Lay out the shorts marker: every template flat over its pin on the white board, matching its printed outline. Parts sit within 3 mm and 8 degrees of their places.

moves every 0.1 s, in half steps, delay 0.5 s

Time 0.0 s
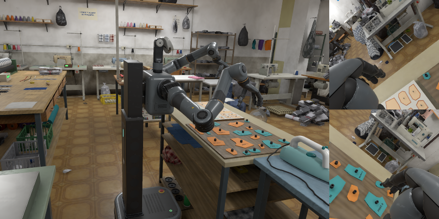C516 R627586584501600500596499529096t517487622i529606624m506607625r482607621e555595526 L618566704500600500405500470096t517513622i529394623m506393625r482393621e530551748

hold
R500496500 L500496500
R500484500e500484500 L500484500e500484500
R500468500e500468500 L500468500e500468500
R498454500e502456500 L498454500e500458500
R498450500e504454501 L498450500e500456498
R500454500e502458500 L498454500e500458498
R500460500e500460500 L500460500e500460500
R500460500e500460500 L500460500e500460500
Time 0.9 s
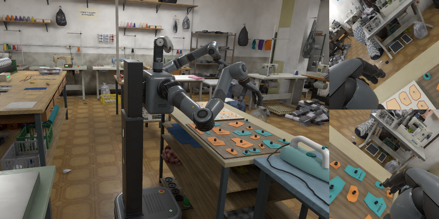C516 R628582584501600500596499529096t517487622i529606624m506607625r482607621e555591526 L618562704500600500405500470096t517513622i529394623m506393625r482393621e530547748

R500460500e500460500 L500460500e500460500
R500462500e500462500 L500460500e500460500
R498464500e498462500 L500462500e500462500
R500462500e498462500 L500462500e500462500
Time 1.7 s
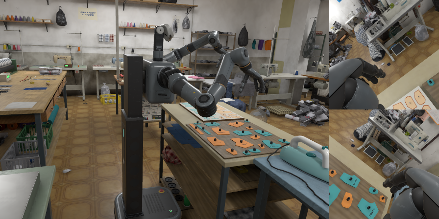C516 R627563584501600500596499529096t517487622i529606624m506607625r482607621e556573526 L618543704500600500405500470096t517513622i529394623m506393625r482393621e530529748

L500500500
hold
hold
B499500498
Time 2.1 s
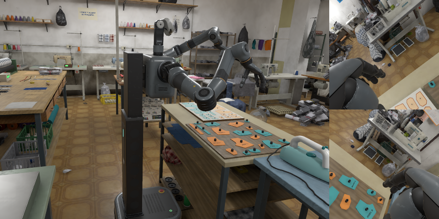C516 R627559584501600500596499529096t517487622i529606623m506607625r482607621e555568526 L618539704500600500405500470096t517513622i529394623m506393625r482393621e530524748

B498500491
B495500479
R498498498 B492500465
L499498494 B488500454
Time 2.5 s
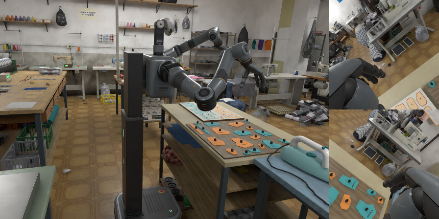C516 R627559584501600500596499529096t517487622i529606623m506607625r482607621e555568526 L618539704500600500405500470096t517513622i529394623m506393625r482393621e530524748

R495498493 B486501445
L497496494 B484501438
B483501431
L500500500 B481501426
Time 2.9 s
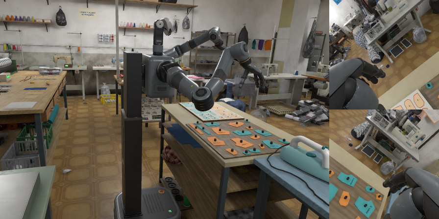C516 R621559574501600499597500522096t517487622i529606623m506607625r482607621e547568522 L620539694500600500403500476096t517513622i529394623m506393625r482393621e534524745

R500500500 B480502422
B479502420
R496498498 B479502421
B480502424
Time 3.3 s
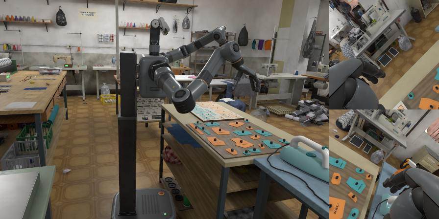C516 R604559550501600500600499506096t517487622i529606623m506607625r482607621e520568511 L622539668500600500400500493096t517513622i529394623m506393625r482393621e547524732

B481502427
B483501433
B485501440
R502500502 B487501448
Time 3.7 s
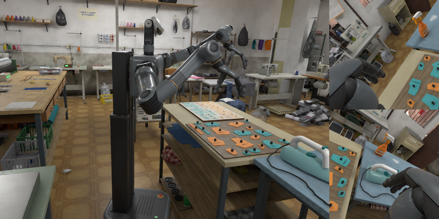C516 R572559522501600500598499483096t517487622i529606623m506607625r482607621e482568504 L618539633500600500401500516096t517513622i529394623m506393625r482393621e560524713

R504500502 L502500502 B488501456
B491501468
L501500504 B495501479
R504500502 B498501491
